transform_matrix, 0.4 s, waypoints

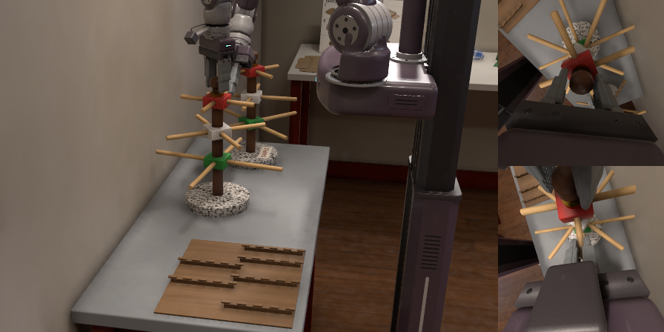R 398 -105 299, 9 57 -82, 99 -14 0, 11. L 409 -25 334, 0 0 -100, 73 -69 0, 46. Base. Camera 70 1538 763, 15 -91 -38, -99 -17 1
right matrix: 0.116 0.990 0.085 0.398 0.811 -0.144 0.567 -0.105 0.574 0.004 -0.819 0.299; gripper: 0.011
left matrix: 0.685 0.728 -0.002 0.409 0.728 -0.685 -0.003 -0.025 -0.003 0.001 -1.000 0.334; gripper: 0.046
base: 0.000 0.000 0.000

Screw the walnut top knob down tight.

right matrix: 0.115 0.990 0.081 0.397 0.814 -0.140 0.563 -0.105 0.569 0.001 -0.822 0.298; gripper: 0.000
left matrix: -0.217 0.976 0.000 0.410 0.976 0.217 -0.002 -0.026 -0.002 0.000 -1.000 0.334
